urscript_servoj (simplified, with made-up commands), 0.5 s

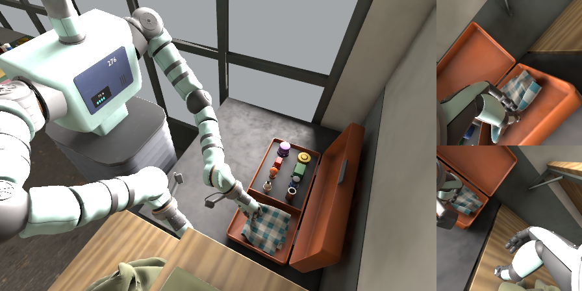R joints 99 57 -120 120 -163 75 -74, 473 -213 856, 0 0 -100, 94 -35 0, 36, tips 13 15 104, 18 64 105, 3 64 105. L joints 54 2 -52 54 11 -67 88, 603 -40 763, 22 0 -98, -98 0 -22, 3, tips 13 -29 105, 18 -44 106, 3 -44 106. Torso joints 252. Base. Camera 673 -361 1527, -32 55 -77, 88 47 -3
right: servoj([1.7221, 0.9969, -2.0923, 2.0858, -2.8432, 1.3171, -1.2965])
right: rq_move(140)
right: set_thumb([0.013, 0.015, 0.104])
right: set_index([0.018, 0.064, 0.105])
right: set_middle([0.003, 0.064, 0.105])
left: servoj([0.9499, 0.0313, -0.8996, 0.9504, 0.1899, -1.1753, 1.5329])
left: rq_move(246)
left: set_thumb([0.013, -0.029, 0.105])
left: set_index([0.018, -0.044, 0.106])
left: set_middle([0.003, -0.044, 0.106])
set_torso([0.252])
set_base([0.000, 0.000, 0.0000])

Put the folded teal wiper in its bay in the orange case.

right: rq_move(139)
right: set_thumb([0.012, 0.015, 0.104])
right: set_middle([0.003, 0.064, 0.106])
left: servoj([0.9501, 0.0309, -0.8998, 0.9490, 0.1902, -1.1744, 1.5328])
left: rq_move(148)
left: set_thumb([0.013, -0.017, 0.104])
left: set_index([0.018, -0.063, 0.106])
left: set_middle([0.003, -0.063, 0.105])
